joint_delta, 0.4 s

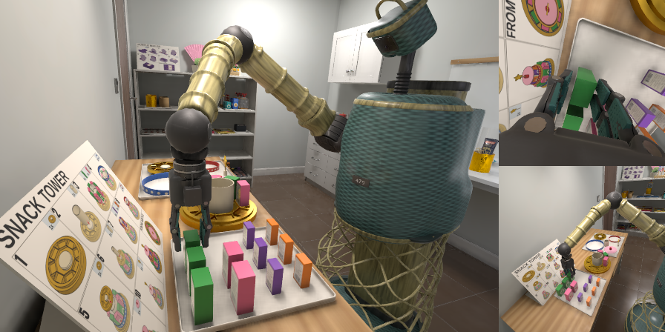R joints 128 16 42 92 -49 -61 -23, 789 -39 80, 0 0 -100, -95 31 0, 44. Torso joints 465. Camera 1007 442 400, -58 -76 -29, -80 60 5

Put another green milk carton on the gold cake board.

R500499499500501501504485
